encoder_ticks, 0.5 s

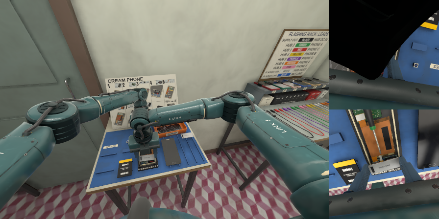R joints 87 13 -98 98 -94 82 -96, 399 12 39, 0 0 -100, 3 -100 0, 64. L joints 90 -1 -108 43 118 -93 -137, 510 16 49, -38 -1 -93, -2 100 0, 15. Torso joints 389. Base. Camera 116 -16 481, 80 -14 -58, -18 -98 0
3036,2200,932,3166,976,2980,955,64,3067,2038,821,2543,3393,986,489,15,389,0,0,2048

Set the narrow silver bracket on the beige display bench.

3040,2286,934,3218,989,2981,919,62,3066,2038,821,2544,3393,986,490,0,389,0,0,2048
